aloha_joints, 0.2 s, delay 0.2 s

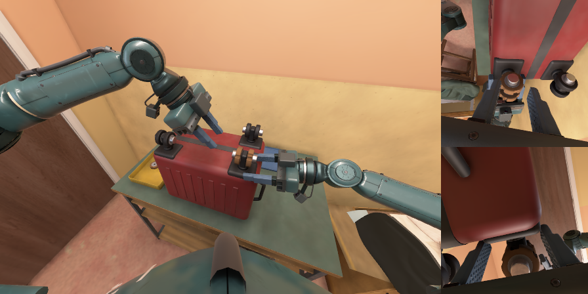R joints 45 66 -61 126 120 -21 -54, 401 -74 273, 29 93 -24, -95 30 0, 68. L joints 96 40 -76 111 106 -72 -38, 416 28 366, 8 -54 -84, 92 -29 27, 37. Torso joints 374. Base. Head 2 41. Camera 114 3 591, 76 3 -65, 3 -100 0
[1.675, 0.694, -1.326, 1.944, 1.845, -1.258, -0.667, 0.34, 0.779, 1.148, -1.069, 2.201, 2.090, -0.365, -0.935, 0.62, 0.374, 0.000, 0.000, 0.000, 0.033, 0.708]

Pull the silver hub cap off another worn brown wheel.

[1.646, 0.621, -1.369, 1.943, 1.769, -1.202, -0.611, 0.34, 0.774, 1.152, -1.067, 2.205, 2.091, -0.353, -0.936, 0.53, 0.374, 0.000, 0.000, 0.000, 0.033, 0.708]
